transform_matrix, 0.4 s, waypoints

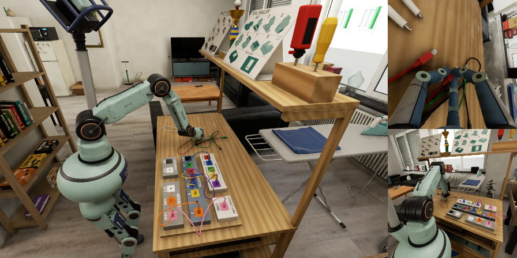R 598 318 851, 56 60 -57, 83 -38 41, 7, tips 0 -12 147, 7 4 145, -10 10 147. Base. Camera 351 -819 1580, 14 85 -50, 99 -16 0
matrix: -0.028 0.829 0.558 0.598 0.702 -0.382 0.601 0.318 0.712 0.409 -0.572 0.851; gripper: 0.007; thumb: 0.000 -0.012 0.147; index: 0.007 0.004 0.145; middle: -0.010 0.010 0.147
base: 0.000 0.000 0.000

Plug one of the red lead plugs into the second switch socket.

matrix: -0.028 0.830 0.557 0.597 0.702 -0.381 0.602 0.318 0.711 0.408 -0.572 0.860; gripper: 0.000; thumb: 0.000 -0.008 0.145; index: 0.006 0.003 0.145; middle: -0.006 0.004 0.144
